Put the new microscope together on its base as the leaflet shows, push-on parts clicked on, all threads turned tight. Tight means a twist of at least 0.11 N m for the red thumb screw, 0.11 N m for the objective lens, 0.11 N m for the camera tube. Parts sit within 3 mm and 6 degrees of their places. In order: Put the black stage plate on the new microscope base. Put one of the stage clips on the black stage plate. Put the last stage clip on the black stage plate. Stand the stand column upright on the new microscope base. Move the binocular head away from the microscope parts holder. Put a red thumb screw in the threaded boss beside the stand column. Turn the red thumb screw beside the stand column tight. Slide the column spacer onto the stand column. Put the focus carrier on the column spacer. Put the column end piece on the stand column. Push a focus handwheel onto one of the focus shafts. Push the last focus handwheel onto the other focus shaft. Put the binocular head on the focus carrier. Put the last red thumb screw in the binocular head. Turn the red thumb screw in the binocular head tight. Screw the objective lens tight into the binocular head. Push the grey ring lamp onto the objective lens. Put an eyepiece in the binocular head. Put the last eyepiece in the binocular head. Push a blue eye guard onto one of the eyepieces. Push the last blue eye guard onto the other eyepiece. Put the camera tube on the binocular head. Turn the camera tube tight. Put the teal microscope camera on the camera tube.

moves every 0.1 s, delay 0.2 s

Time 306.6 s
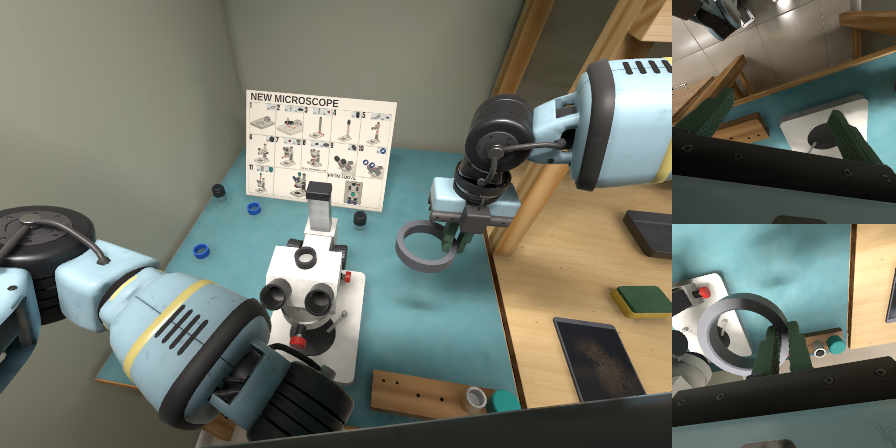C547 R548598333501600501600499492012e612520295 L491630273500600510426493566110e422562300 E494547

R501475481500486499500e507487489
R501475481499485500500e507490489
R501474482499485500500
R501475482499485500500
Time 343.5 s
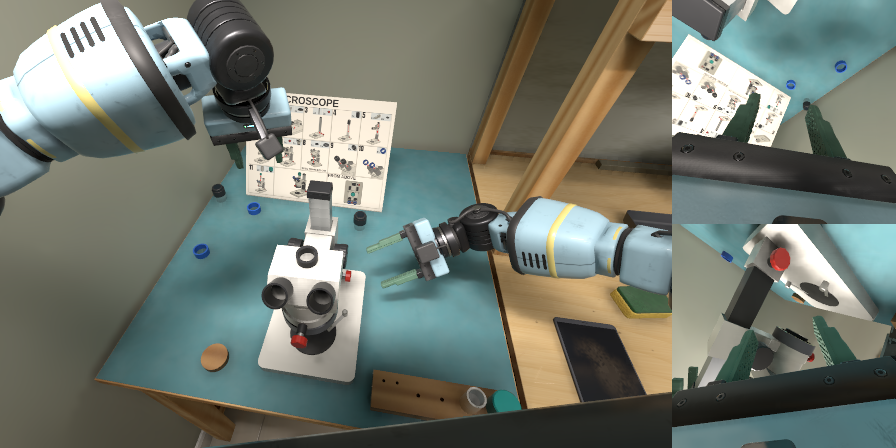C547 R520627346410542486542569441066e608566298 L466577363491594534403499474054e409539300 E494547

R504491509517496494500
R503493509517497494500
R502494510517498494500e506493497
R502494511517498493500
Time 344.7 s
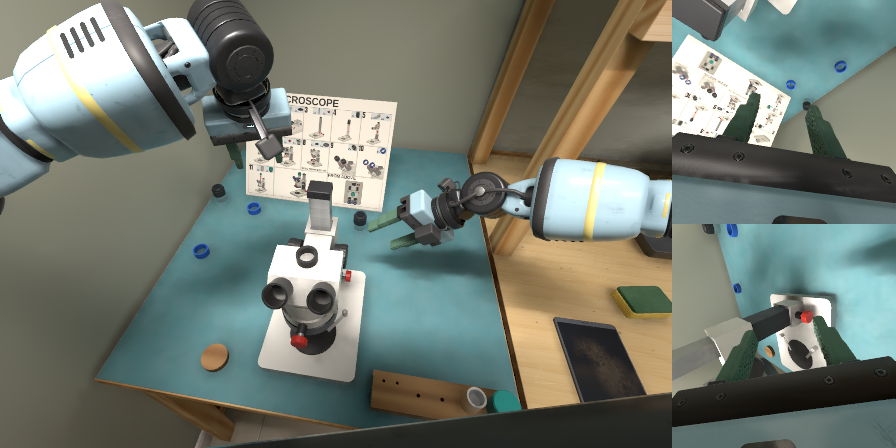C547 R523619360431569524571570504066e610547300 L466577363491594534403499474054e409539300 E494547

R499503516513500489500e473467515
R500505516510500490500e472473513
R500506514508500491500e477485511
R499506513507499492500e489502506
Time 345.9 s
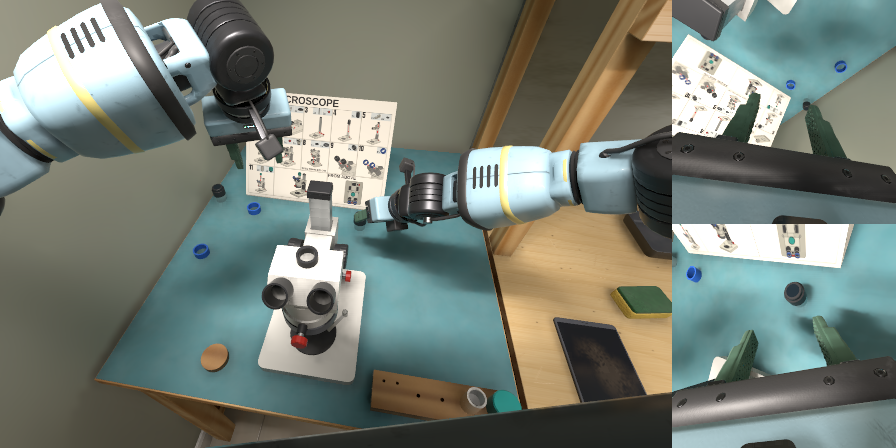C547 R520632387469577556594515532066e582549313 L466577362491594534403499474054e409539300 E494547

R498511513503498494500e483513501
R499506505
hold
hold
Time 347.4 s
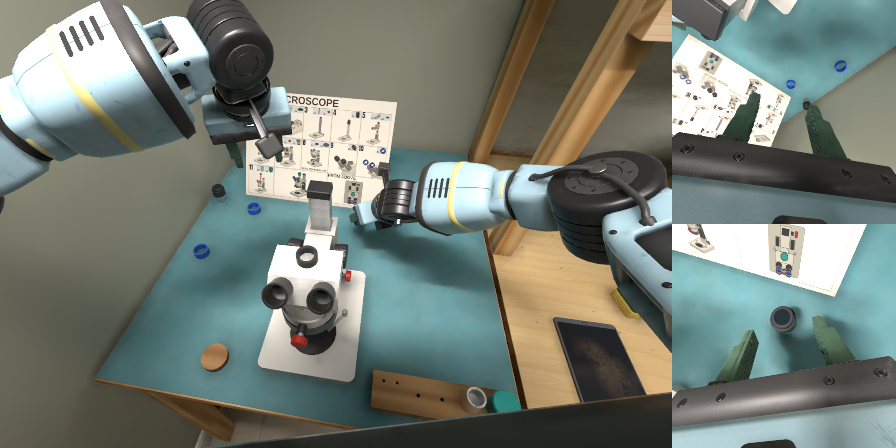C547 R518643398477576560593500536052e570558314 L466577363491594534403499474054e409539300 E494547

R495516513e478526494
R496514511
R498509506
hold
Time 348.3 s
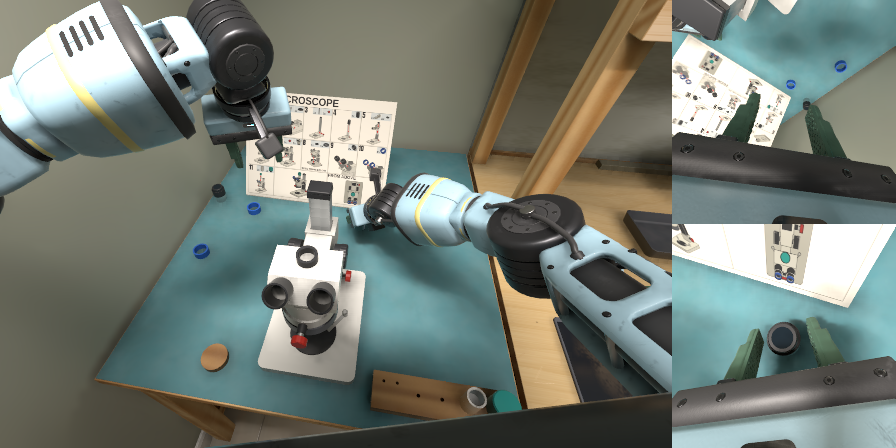C547 R516650404477576561593499536051e559569311 L466577363491594534403499475054e409538300 E494547

hold
R500498500
R500489499
R500478496500499499500
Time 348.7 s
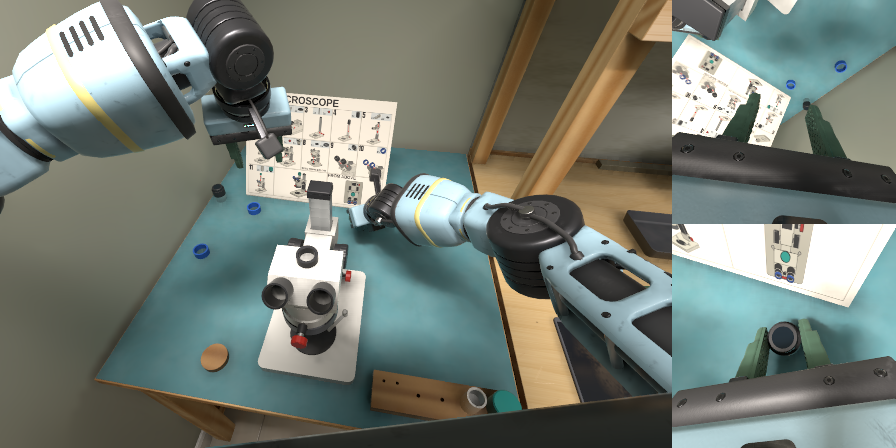C547 R516650403477576560593499536035e559569311 L466577363491594534403499474054e410539300 E494547

R500469488500496498500
R499463479501494497500
R499460473501492496500
R497457469501491495500
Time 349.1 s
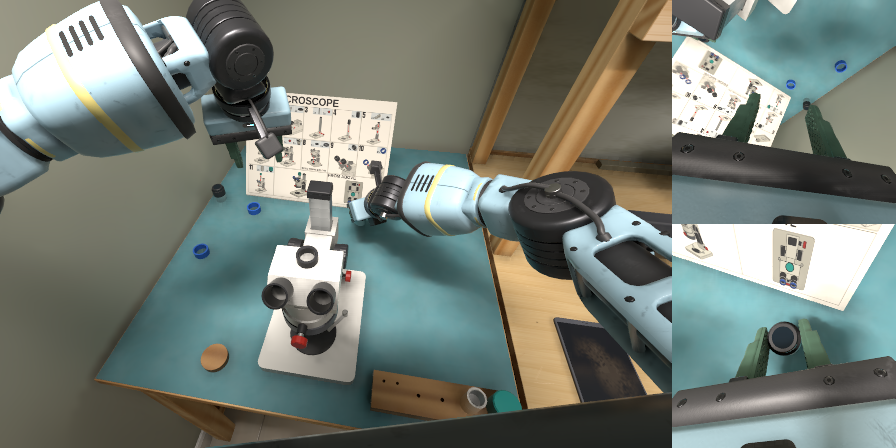C547 R515637399477576560592496540035e570556314 L466577363491594534403500474054e409538300 E494547

R497457468501490495500
R497458467502490495500
R497460466502489495500
R496460465502489495500
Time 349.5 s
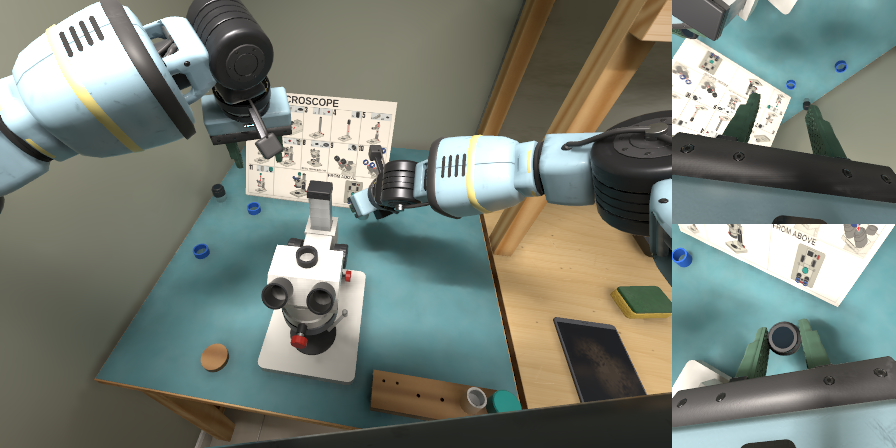C547 R514621387474577559586490551035e583539313 L466577363491594534403500474054e410539300 E494547

R495461463502489494500
R494462462502488494500
R494464461503487494500
R494466460503487494500e510469488
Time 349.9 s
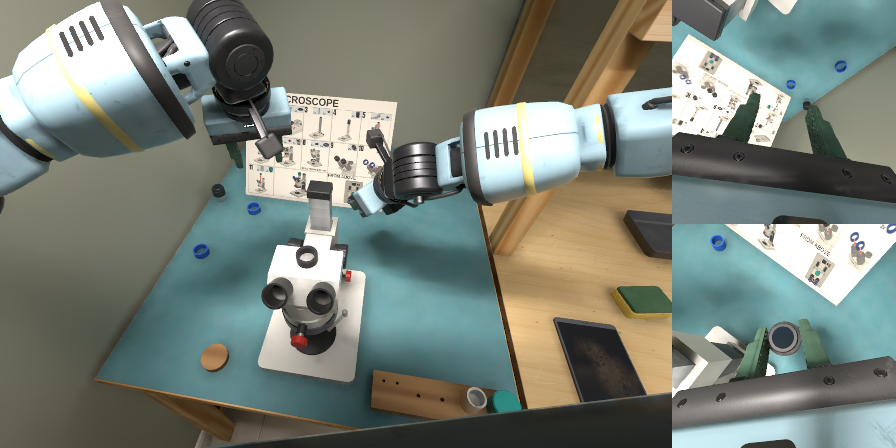C547 R512604371471577557575481563035e591526309 L466577363491594534403500474054e409539300 E494547

R493468459503487493500
R492470458503486493500
R490471457504485493500
R489473458504484492500
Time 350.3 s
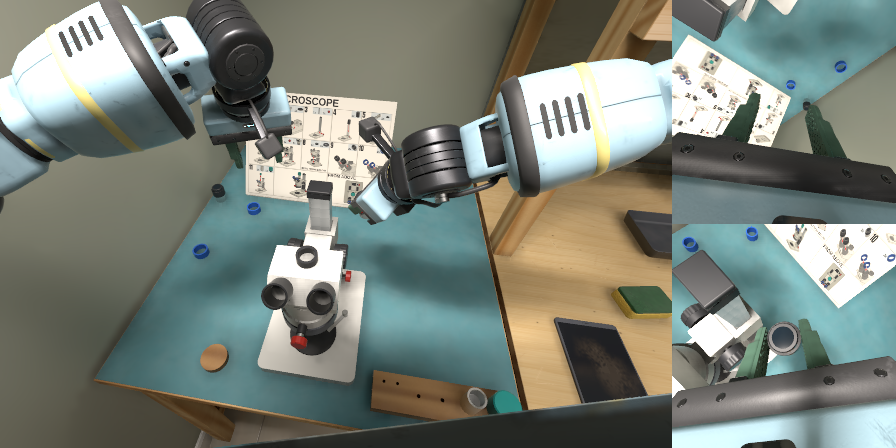C547 R510589353468577555560471575035e595513303 L466577362491594534403499475054e409538299 E494547

R488476462505483492500e495473489
R486479466505484493500e493475490
R484482469505484493500e490478492 Le501498499
R484485474505484493500e488481493
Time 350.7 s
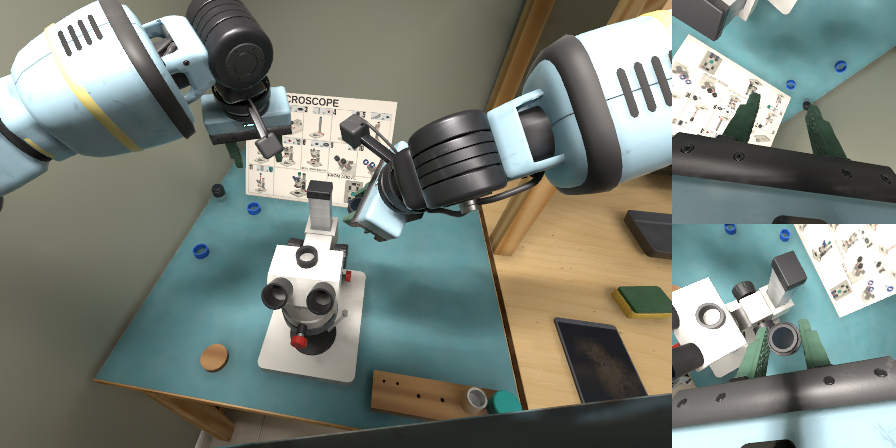C547 R505578336463577552536460584034e593502299 L466577363491594534403499474054e410538299 E494547

R483491478505485494500e486486496
R482490481505485494500
R481494480505485494500
R479500479506485494500
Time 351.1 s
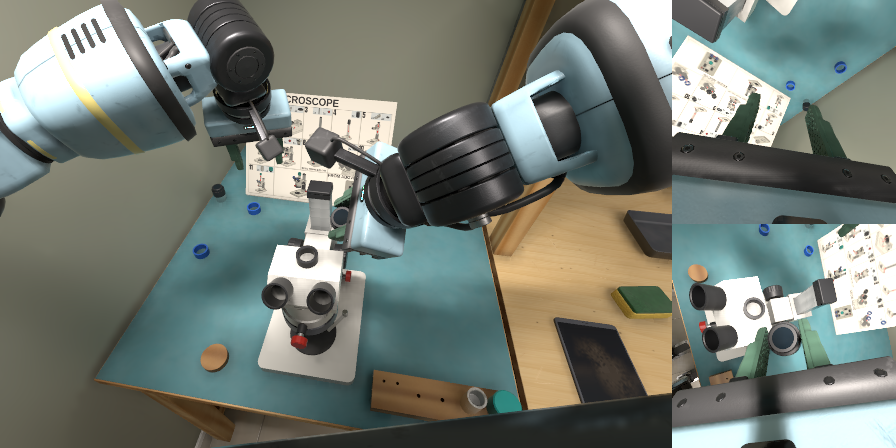C547 R497572325459577549512451586034e587494296 L466577362491594534403499475054e409538299 E494547

R477504477506484494500
R476508474506484495500
R474514470507484495500
R473518468507485495500
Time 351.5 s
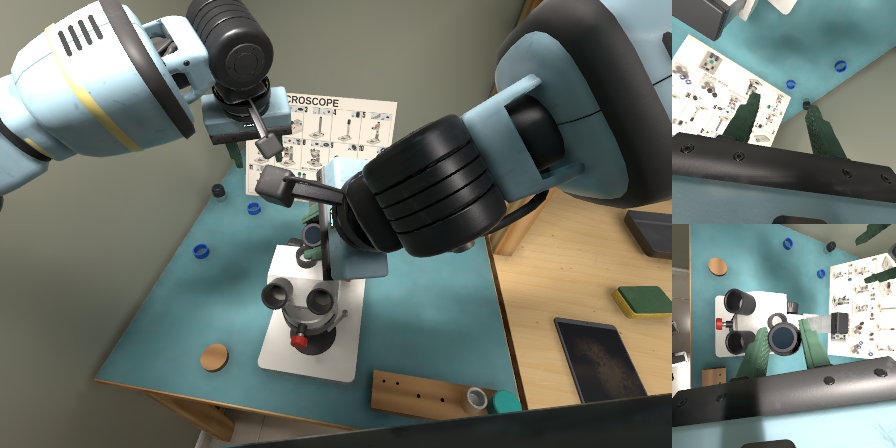C547 R488573315455577546487443581034e577492298 L466577362491594534403499474054e409538299 E494547

R474521468506486495500
R477521472505487496500
R486519486504492497500
R495515501502496499500
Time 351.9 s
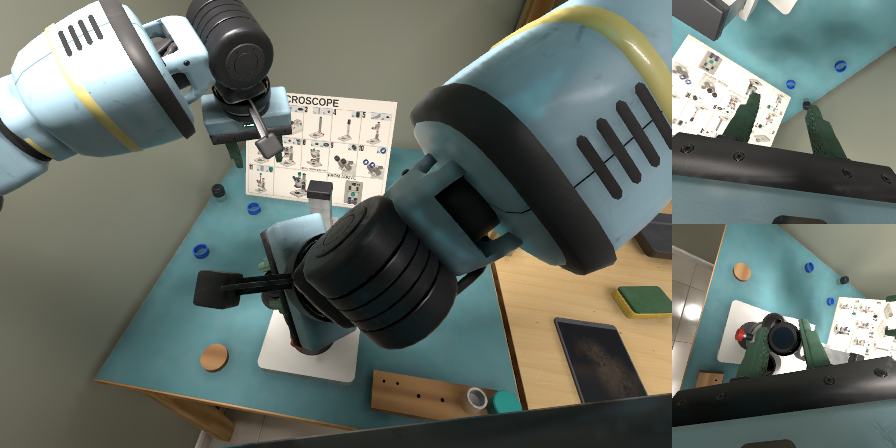C547 R475582300451576543463437569034e559495302 L466577362491594534403499474054e410538300 E494547

R500509505
hold
L500500500
hold
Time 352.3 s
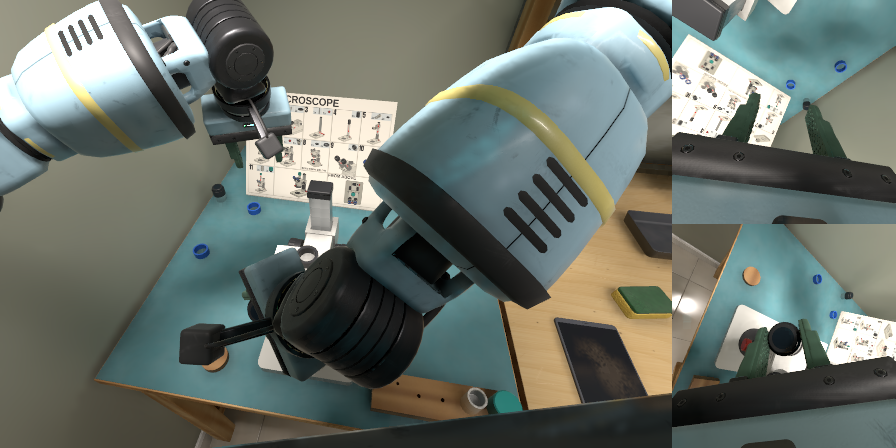C547 R474586301450576542460437566034e556498303 L466577362491594534403499474054e409538299 E494547

hold
hold
R501504504501499500500
R502507508501498499500
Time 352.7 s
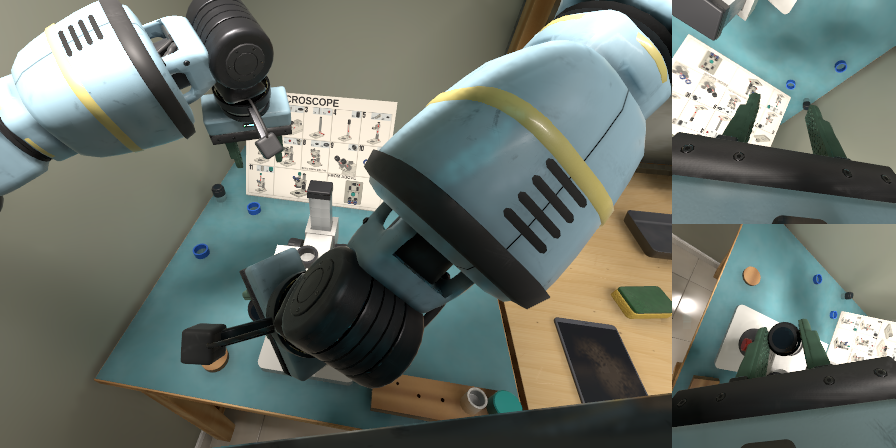C547 R474586301450576542460437566034e557498304 L466577363491594534403499474054e409538299 E494547

R502508509e501503502
R501506508
R501504505
hold
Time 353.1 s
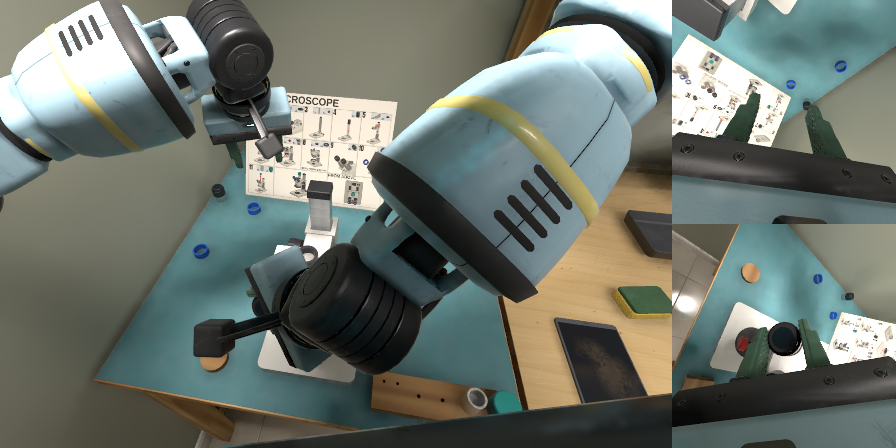C547 R474589304450576542458436565034e557500305 L466577362491594534403499474054e410538299 E494547

hold
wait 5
R501502503
R501505506
R501507508
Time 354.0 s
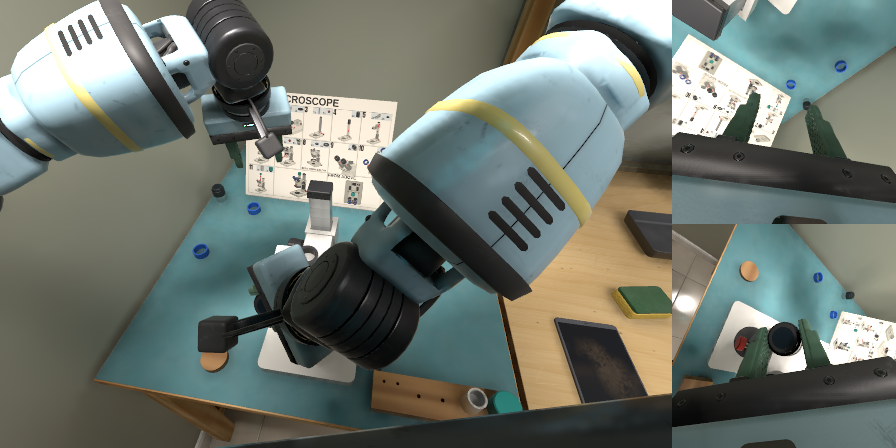C547 R475590305450576542458436565034e558501305 L466576362491594534403500474054e410538300 E494547

R501506507
hold
R501501501501500500500
hold
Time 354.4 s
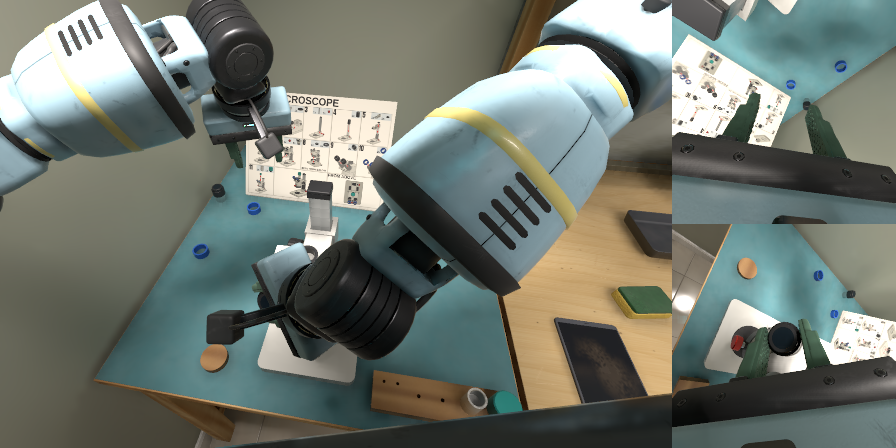C547 R475592307450576542458437565034e558503306 L466576362491594534403499474054e409538299 E494547

hold
R501501502500500500512
hold
hold
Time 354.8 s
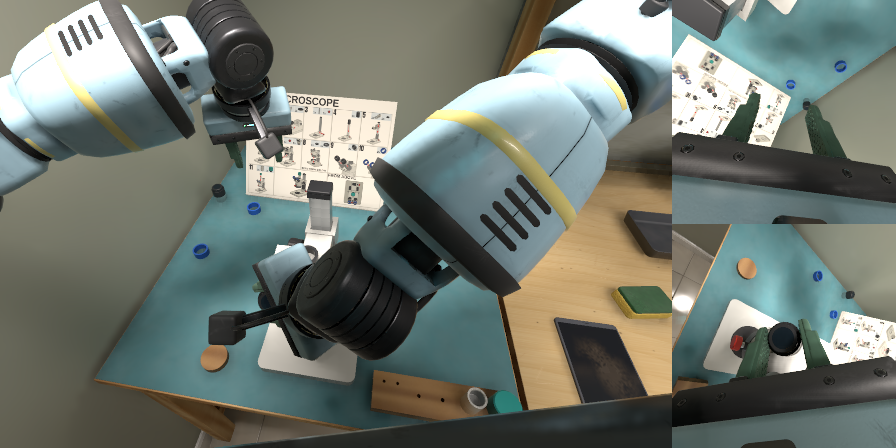C547 R475592307450575542458436565035e559503306 L466577362491594534403500474054e410538300 E494547

hold
R500498498
R505491494
R510483489
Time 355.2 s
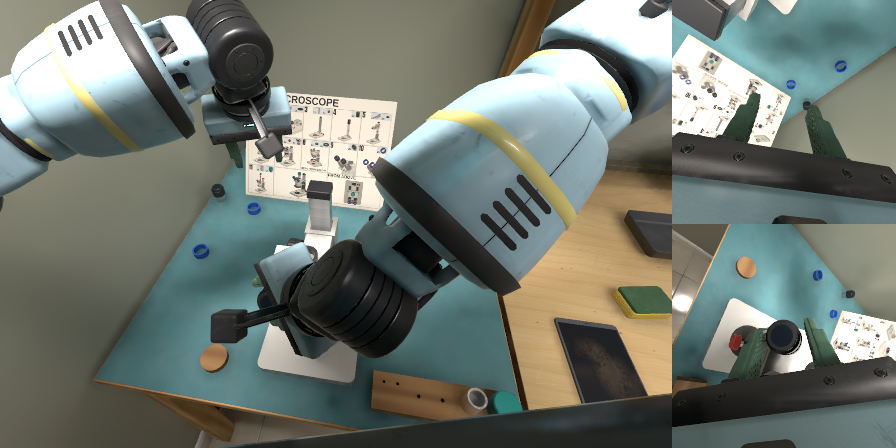C547 R475592307450575542458436564046e559503306 L466576362491594534403499474054e410538299 E494547

R513480482497501500500
R513482477493503499500
R510491474489505498500
R506501475487507496500
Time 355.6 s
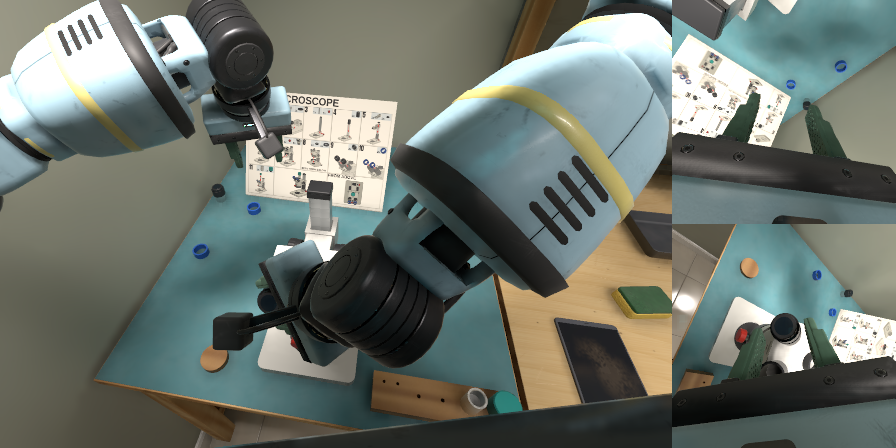C547 R479585301450577540459438567046e563495302 L466576362491594534403500475054e409538299 E494547

R506511480488509494500e484494495
R507519487491511493500
R509531488491509494500
R510541487490506497500
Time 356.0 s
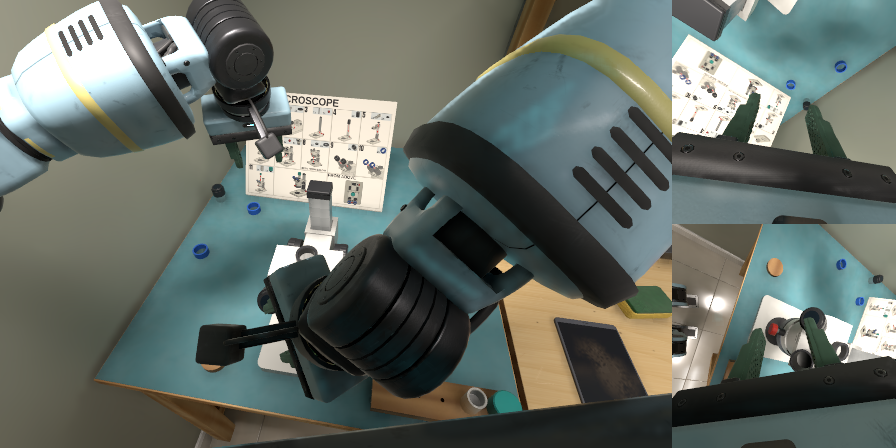C547 R483587292460586532465453581046e558493300 L466577363491594534403499474054e410538300 E494547

R509546486489502501500
R507549483489498504500
R505550482489497505500
R503549482489497505500
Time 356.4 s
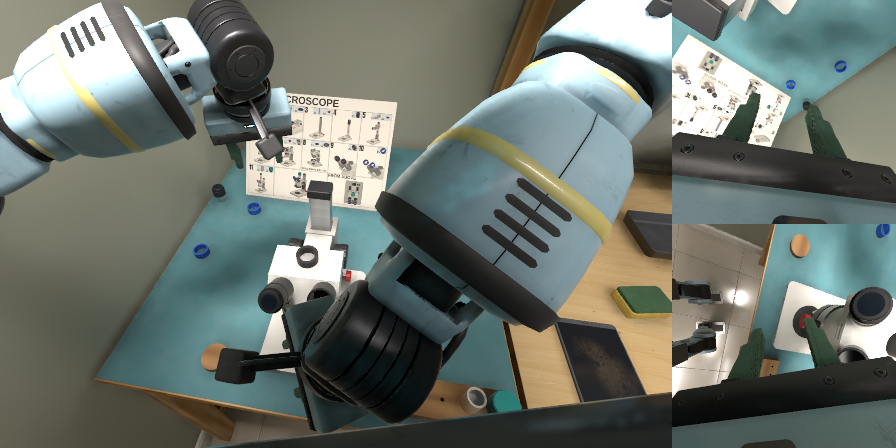C547 R487608285463591519469469590046e556511310 L466577363491594534403499475054e410538300 E494547

R501547482490499503500
R500544483491500501500
R499534487493500500500e502540503
R499523492496500500500e506533501
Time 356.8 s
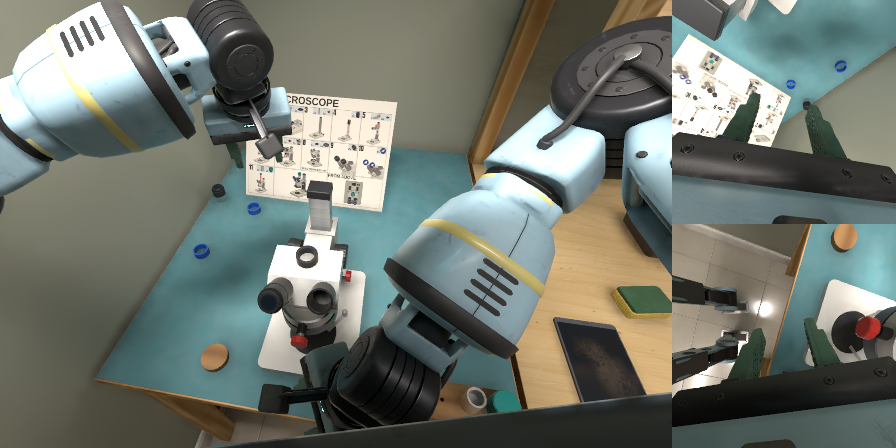C547 R487627278458591505468480593046e558535316 L466577363491594534403499474054e409538300 E494547

R499511496498501500500e505519500
hold
hold
hold
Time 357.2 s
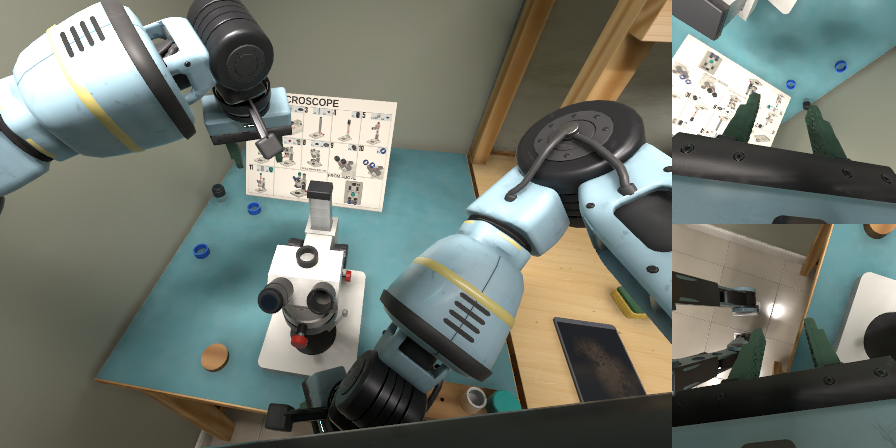C547 R487636275458591500469485594046e560544316 L466577363491594534403499474054e409538300 E494547

hold
B500502494
B502505484
B504508472
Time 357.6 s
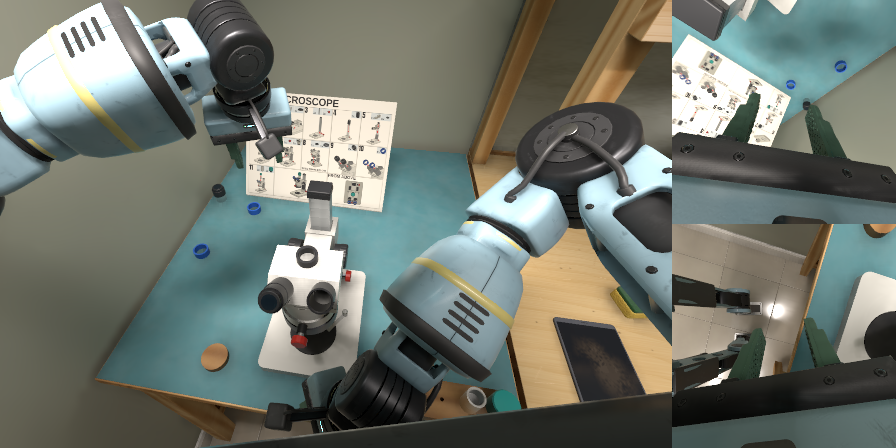C547 R487636275458591500469485594046e559544316 L466577363490594534403499474054e409539299 E494547

B505511461
B506513451
B507516442
B509518435
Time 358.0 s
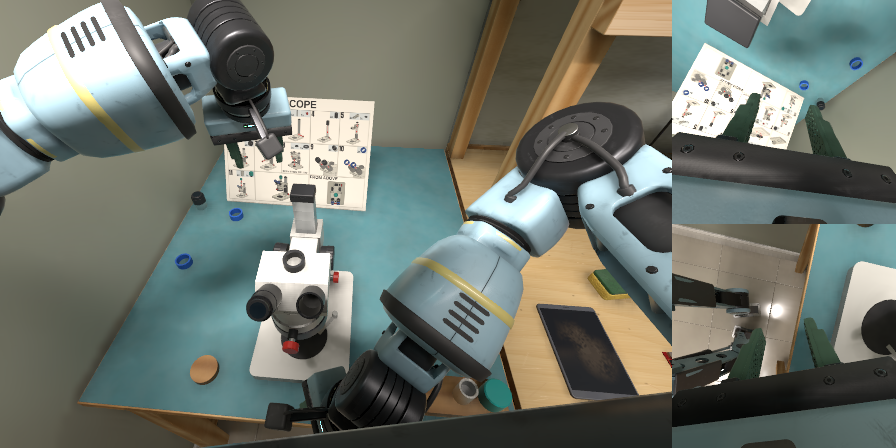C547 R487635275458591500469485594046e560544316 L466577363491594534403499475054e410539300 E494547

B510519429
B510520425
B510521423
B511521423
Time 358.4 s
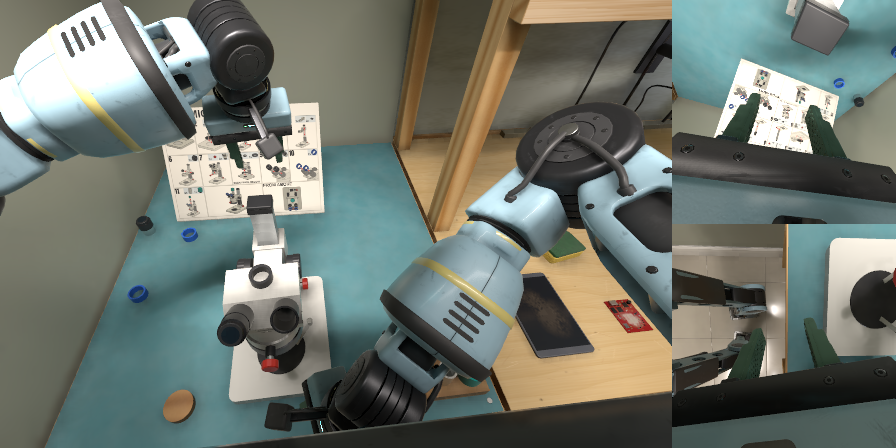C547 R487635275458591500469485594046e560544316 L466577363491594534403499474054e410538300 E494547

B511521424
B510520427
B509518432
B508516439
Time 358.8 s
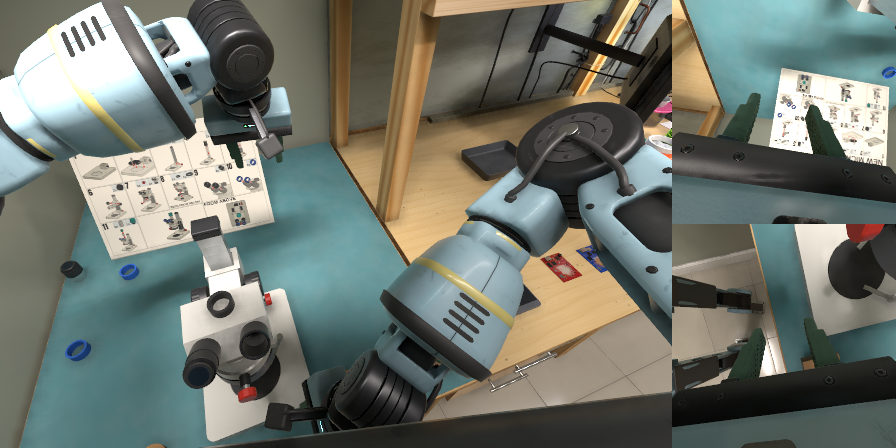C547 R487636275458591500469485594046e559544317 L466577363491594534403499474054e409538297 E494547

B507514446
B505512456
B504510467
B503507478
